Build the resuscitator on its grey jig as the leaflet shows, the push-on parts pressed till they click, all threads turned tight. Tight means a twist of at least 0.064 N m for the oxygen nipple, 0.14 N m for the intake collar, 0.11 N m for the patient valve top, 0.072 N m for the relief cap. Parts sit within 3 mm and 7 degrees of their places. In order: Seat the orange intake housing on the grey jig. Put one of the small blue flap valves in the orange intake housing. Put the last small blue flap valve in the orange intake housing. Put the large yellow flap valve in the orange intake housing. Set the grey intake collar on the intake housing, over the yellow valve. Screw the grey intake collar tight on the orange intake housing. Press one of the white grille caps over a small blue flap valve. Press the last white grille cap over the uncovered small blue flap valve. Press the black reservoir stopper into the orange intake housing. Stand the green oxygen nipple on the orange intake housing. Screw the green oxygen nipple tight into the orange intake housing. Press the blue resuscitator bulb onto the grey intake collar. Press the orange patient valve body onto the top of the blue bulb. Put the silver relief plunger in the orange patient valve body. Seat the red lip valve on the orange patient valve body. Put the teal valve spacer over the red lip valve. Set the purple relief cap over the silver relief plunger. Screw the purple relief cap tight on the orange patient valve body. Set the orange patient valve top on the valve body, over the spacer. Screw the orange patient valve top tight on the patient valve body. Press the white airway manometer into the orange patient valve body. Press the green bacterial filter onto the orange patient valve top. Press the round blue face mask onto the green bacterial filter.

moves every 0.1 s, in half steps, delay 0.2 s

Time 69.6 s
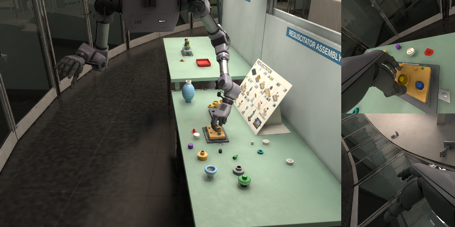C527 R394610547473566429516431430096t515488623i526605624m505606625r484606622l460602603e397628672 L563712629499600500566501576045t515484625i523423625m505423625r489460566l473463560e571608703

L514492418500480500500
L517500399500476500500
L519506396499474498500
L519508393499472498500
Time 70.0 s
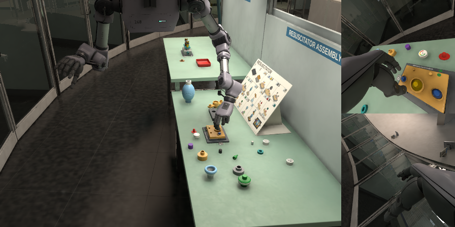C527 R394610547473566429516431430096t515488623i526605624m505606625r484606622l460602603e397628672 L566707618498600500557501582045t515483625i523423625m505423625r489460566l473463560e572609700

L518508391501472497500
L519506393501472497500
L519506393499472498500
L521508394499472498500
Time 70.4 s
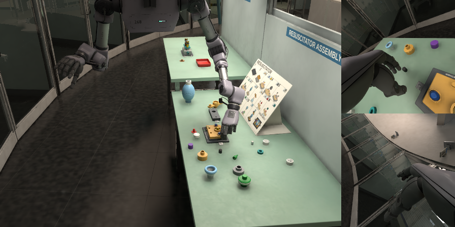C527 R394610547473565429516431430096t515488623i526605624m505606625r484606622l460602603e397628672 L570709595499600500539500592045t515483625i523423625m505423625r489460566l473463560e565621685

L521506394499472498500
L519506393501472497500
L518508398502474499500
L515506408499478498500
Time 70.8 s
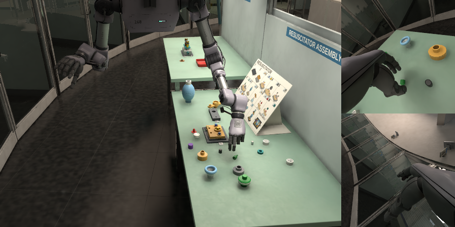C527 R394610547473565429516431430096t515488623i526605624m505606625r484606622l460602603e397628672 L574710571499600500518501598045t515483625i523423625m505423625r489460566l473463560e558628665

L514506422499480498500
L512508438499484498500
L511508450501486497500
L506508465501490497500
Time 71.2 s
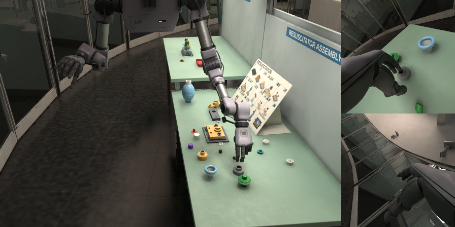C527 R394610547473565429516431430096t515488623i526605624m505606625r484606622l460602603e397628672 L578712551499600500501500600045t515483625i523423625m505423625r489460566l473463560e553628643

L503506479500494500500
hold
hold
hold
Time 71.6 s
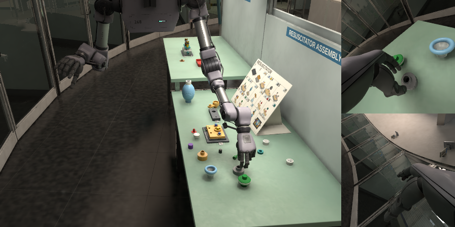C527 R394610547473565429516431430096t515488623i526605624m505606625r484606622l460602603e397628672 L579713543500600500493500600045t515483625i523423625m505423625r489460566l473463560e551626631

hold
hold
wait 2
L494514502t500496499i500503500m500503500
L488524500t500494499i500504500m500504500
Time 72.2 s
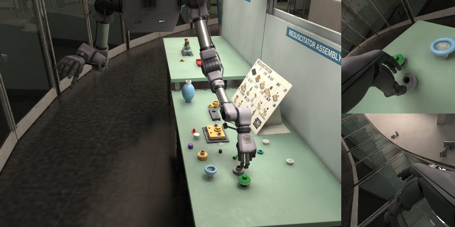C527 R394610547473566429516431430096t515488623i526605624m505606625r484606622l460602603e397628672 L579713542500600500492500600045t515483625i523423625m505423625r489460566l473463560e551626631

L488526500t500495500m500504501
L491522501499500498500t500497500i500504500m500504500
L496514500t500497500i500504500m500505500
L498510501t500497500m500505500
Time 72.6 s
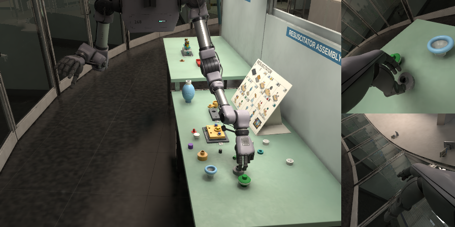C527 R394610547473565429516431430096t515488623i526605624m505606625r484606622l460602603e397628672 L577718543500600500493500600036t515478624i523427625m505427625r489460566l473463560e549625628

Lt500497500i500504500m500505500
L502502499t500497500i500504500m500505500
Lt500496500m500505500
Li500504500m500505500
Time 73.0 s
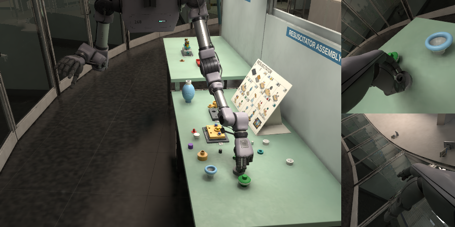C527 R394610547473566429516431430096t515488623i526605624m505606625r484606622l460602603e397628672 L577720543500600500493500600028t515475624i522431625m505432625r489460566l473463560e548625627

Lt500501500i500504500m500501500
L500498500t500499500i500499500m500501499
L500492500t501488497i500503499m500505498r500500499l500500499
L501478502t502478494i500506498m500509496r500500497l500500497
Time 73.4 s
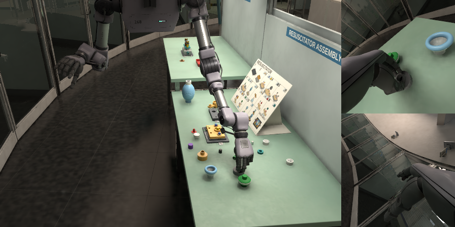C527 R394610547473566429516431430096t515488623i526605624m505606625r484606622l460602603e397628672 L577720543500600500493500600024t515474625i522435625m505436626r489460566l473463560e549625626

L500464507t502477493i499510497m500511496
L495460529i499511497m500512495r500500497
L490464556t502478493i499512497m500513495r500500497l500500498
L488474581t502476492i499513496l500500498
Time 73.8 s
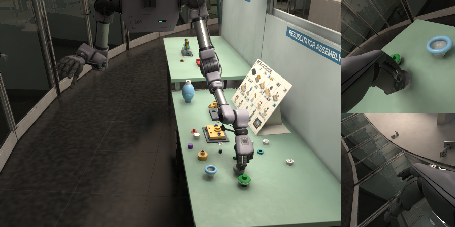C527 R394610547473566429516431430096t515488623i526605624m505606625r484606622l460602603e397628672 L577715543500600500493500600021t515471624i522434625m505436625r489460563l473463557e549627632

L484482593r500500497l500500498
L482488599i499512496r500499497l500500498
L483490603
L486492604r500499498l500499498
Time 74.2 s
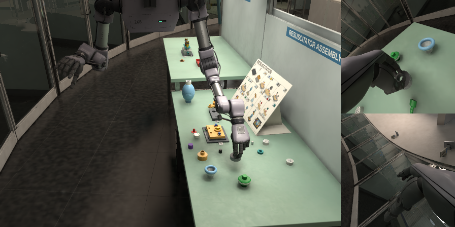C527 R394610547473566429516431430096t515488623i526605624m505606625r484606622l460602603e397628672 L575709559501600500492500600020t515471624i522435625m505437625r489460560l473463555e550631654

L483494601501502502500
L483494601
L483494601r500499499l500499499
L483494601
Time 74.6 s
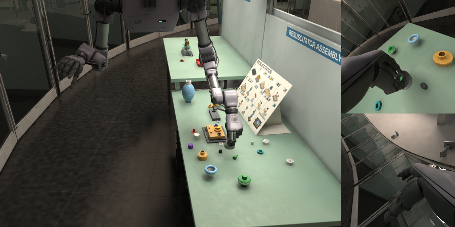C527 R394610547473566429516431430096t515488623i526605624m505606625r484606622l460602603e397628672 L571707581500600500493500600020t515472624i522435625m505437625r488459557l473462553e551628678

L483494603
L484494598r500499499l500499499
L485496592
L485498585
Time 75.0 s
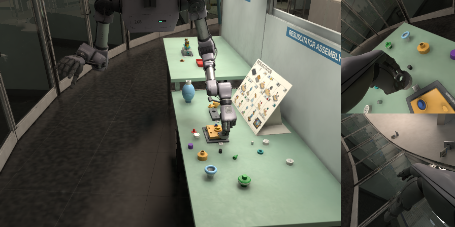C527 R394610547473566429516431430096t515488623i526605624m505606625r484606622l460602603e397628672 L567705604500600500493500600020t515472624i522435625m505437625r488458556l473461552e551620699

L486500575
L490506559
L495512544
L497516525
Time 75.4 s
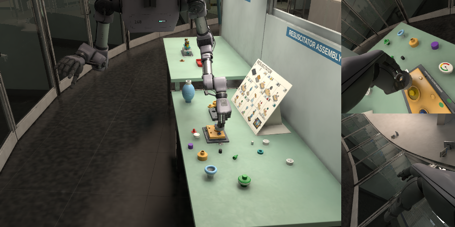C527 R394610547473566429516431430096t515488623i526605624m505606625r484606622l460602603e397628672 L564704623500600500493500600020t515472624i522435625m505437625r488457556l472460551e550611712

L499518510
L498512501
hold
hold
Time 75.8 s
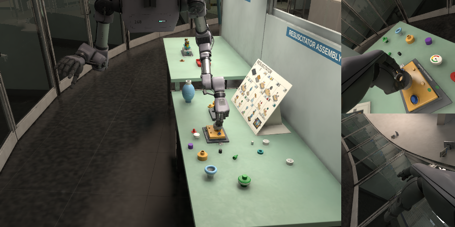C527 R394610547473566429516431430096t515488623i526605624m505606625r484606622l460602603e397628672 L563707629500600500493500600020t515472624i522435625m505437625r488457556l472460551e548609715

hold
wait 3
L501504502
L502510503
L501510502
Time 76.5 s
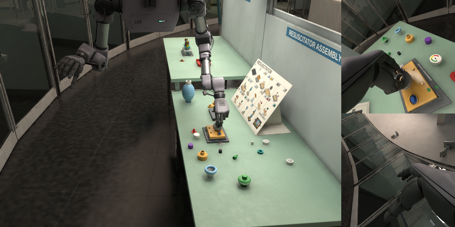C527 R394610547473566429516431430096t515488623i526605624m505606625r484606622l460602603e397628672 L563708629500600500493500600020t515472624i522435625m505437625r488457556l472460551e548609715

L500508500
L500508500
L500508500
hold
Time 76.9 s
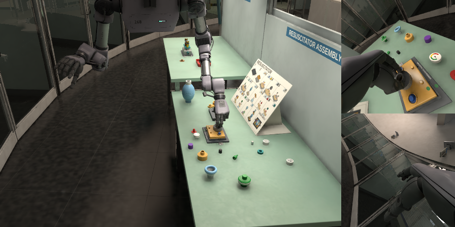C527 R394610547473566429516431430096t515488623i526605624m505606625r484606622l460602603e397628672 L563710630500600500493500600020t515472624i522435625m505437625r488457556l472460551e548610714

hold
L502502499500506500500
L502502499500514500500
L502504499500526500500
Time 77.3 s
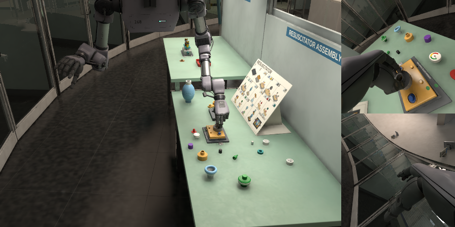C527 R394610547473566429516431430096t515488623i526605624m505606625r484606622l460602603e397628672 L563711630500600500494500600020t515472624i522436625m505437625r488457556l472460551e547610713

L502504499500538500500
L503504501500554500500
L503504501500568500500
L503504501501580502500
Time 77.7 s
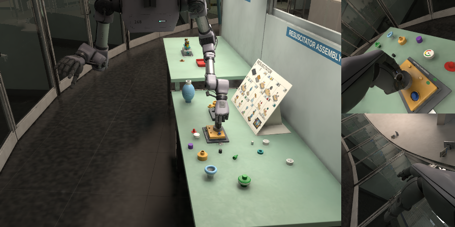C527 R394610547473566429516431430096t515488623i526605624m505606625r484606622l460602603e397628672 L563711630500600500517500599020t515472624i522436625m505438625r488457556l472460551e554609713

L501502502503592501500
L501502502500600500500
L503502501501606502500
L503502501501604502500
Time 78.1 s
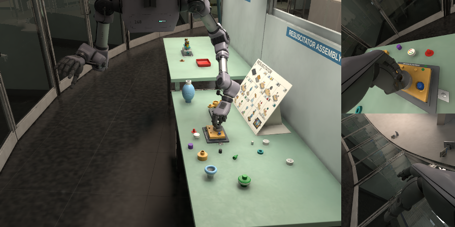C527 R394611547473566429516431430096t515488623i526605624m505606625r484606622l460602603e397628672 L563711630501600500572499570020t516471624i522435625m505437625r488457556l472460551e571607705

L503502501501604502500
L504502502503604501500
L504504502502606499500
L506504501502604499500
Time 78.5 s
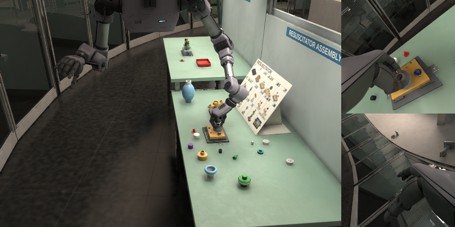C527 R394610547473565429516431430096t515488623i526605624m505606625r484606622l460602603e397628672 L563711630500600499600500499020t515471624i522435625m505437625r488457556l472460551e574613691

L506502501502604499500
L504502500503602498500
L504502500502604496500
L504502500502586499500
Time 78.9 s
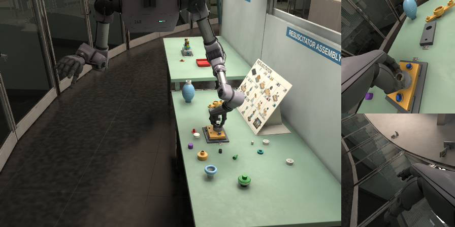C527 R394610547473565429516431430096t515488623i526605624m505606625r484606622l460602603e397628672 L563711630499600499570500429020t514471624i522435625m505436625r488457556l472460551e562624679

L504502500503548498500
L504502500502516496500
hold
hold
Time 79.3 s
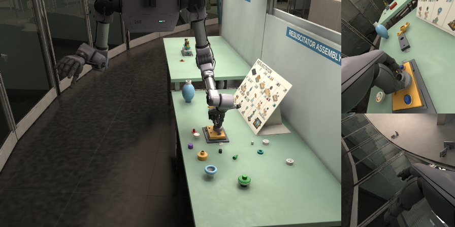C527 R394610547473565429516431430096t515488623i526605624m505606625r484606622l460602603e397628672 L563711630499600500528501404020t514471624i522435625m505436625r488457556l472460551e546630673

Lt502485496i499507498m500508497
Lt500497500i500501500m500502500
L506502501499498498500t500501500i500499500m500499500
hold
L504502500500498500500t500501500i500499500m500499500
L504502500500496500500i500499500m500499500
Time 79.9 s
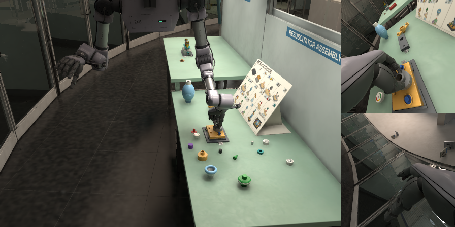C527 R394610547473566429516431430096t515488623i526605624m505606625r484606622l460602603e397628672 L563711630500600500528500404023t514472625i522434625m505435626r488457556l472460551e546630673

L503502501500488500500t501504500i500496500m500496500
L503502501500474500500t501506500i501494500m500493500r500502504l500501503
L504502502500442500500t502507500m500493500r500503506l501502505
L501502502500412500500t501504500i500498500m500494500r500502508l501502506
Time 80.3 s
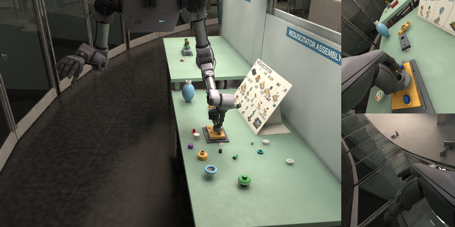C527 R394610547473566429516431430096t515488623i526605624m505606625r484606622l460602603e397628672 L564711630500600500533500405026t514473624i522432625m505433626r488457556l472460551e547630673

L499502503500400500500t500501500i500499500m500495500l500501505
L497500502500396500500t500499500r500500504
L498500501498394501500l500500502
L497502499498394501500t500499500i500499501m500500501
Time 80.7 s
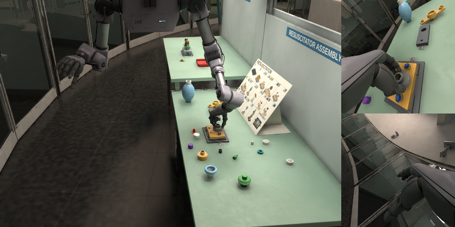C527 R394610547473566429516431430096t515488623i526605624m505606625r484606622l460602603e397628672 L564711630501600500578500438037t515479624i523428625m505427625r489460563l473463557e561624678

L497502499498396501500r500500501l500500501
L497502499498396501500m500501501
L498502501498398501500m500501500
L500502500497396499500
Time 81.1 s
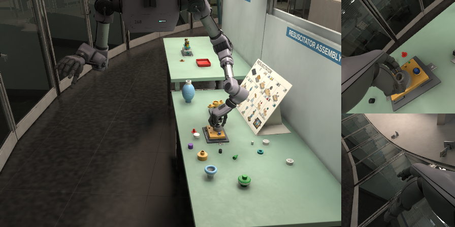C527 R394610547473566429516431430096t515488623i526605624m505606625r484606622l460602603e397628672 L564711630500600501599500513036t515478624i523429625m505427625r489460565l473462559e574613691

L500502500499400498500
L499504498499404498500i500498500m500501500
L499504498499416498500
L497502499499424498500
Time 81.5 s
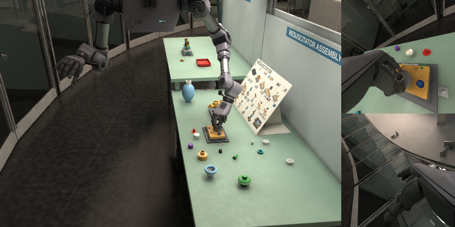C527 R394611547473566429516431430096t515488623i526605624m505606625r484606622l460602603e397628672 L564711630500600501563500578035t515478624i523428625m505427625r489460566l473462559e571606704

L498502501499432498500i500499500
L500502500499442498500i500501500m500500501
L500502500499448498500t500499500
L499502498501454497500t500493499i500504500m500502500r500500499l500500499
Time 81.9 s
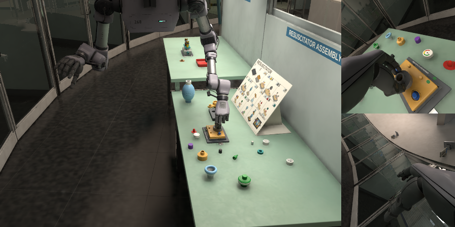C527 R394610547473566429516431430096t515488623i526605624m505606625r484606622l460602603e397628672 L564711630499600500510500600035t515478624i523427625m505429625r489460566l473462559e554609712

L497502499501454497500t500499500i500501500m500499500r500500501l500500501
L497502499499456498500t500501500m500499500r500500501l500500501
L497502499497454499500r500500501l500500501
L499502498500436500500t501503501
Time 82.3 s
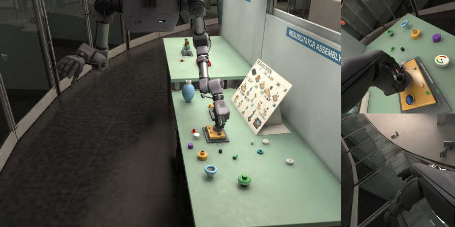C527 R394610547473565429516431430096t515488623i526605624m505606625r484606622l460602603e397628672 L564711629500600501473499596031t514475624i523430625m505430625r489460566l473462559e543612713

L499502498500414500500r500500499l500500499
L498502497499400498500
L499502498499396498500t502501500
L500502500500398500500
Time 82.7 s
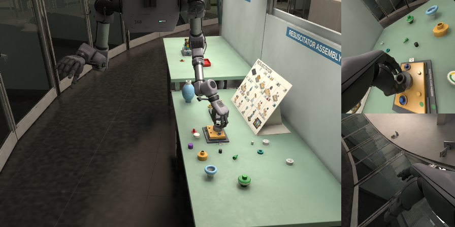C527 R394610547473566429516431430096t515488623i526605624m505606625r484606622l460602603e397628672 L564711629500600500431500573034t514478625i523429625m505429625r489460567l473462560e535614711

L500502500502396499500m500500501
L500502500502396499500t500498500
L500502500502394499500
L501502502503396501500t500497500
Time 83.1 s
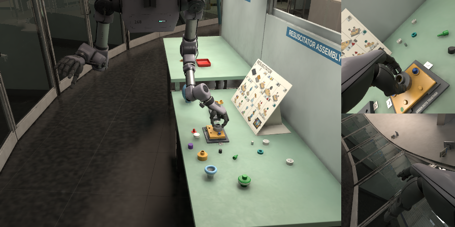C527 R394610547473565429516431430096t515488623i526605624m505606625r484606622l460602603e397628672 L564711629500600500400500504037t515480625i523429625m505429625r489460566l473462559e523622699

L498502501501398502500t501497499
L498502501500428500500t501496499
L500502500503470501500
Lm500501500
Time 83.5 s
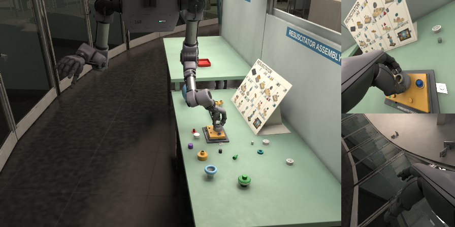C527 R394610547473565429516431430096t515488623i526605624m505606625r484606622l460602603e397628672 L564711629500600499427499432035t515479625i523429625m505428625r489460566l473462559e525629684

hold
Lt500499500i500501500m500502500
Lt499500500i500504500m500505500
L498504501i500505500m500506500
L498504501500502500500i500505500
